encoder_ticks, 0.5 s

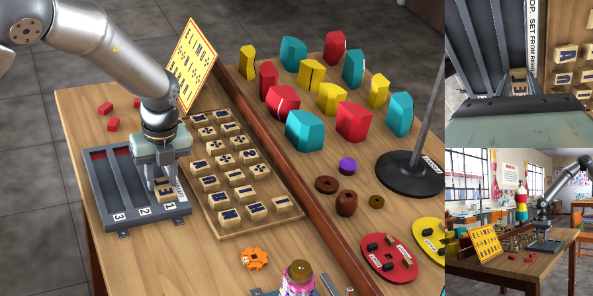R joints 9 35 29 109 -25 41 -56, 518 111 817, 1 0 -100, 100 0 1, 35. Torso joints 447. Base. Camera 277 -789 1643, 30 73 -62, 94 -34 5
2153,2451,2374,3292,1758,2514,1412,35,447,0,0,2048

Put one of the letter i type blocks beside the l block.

2156,2457,2373,3288,1759,2516,1407,50,447,0,0,2048
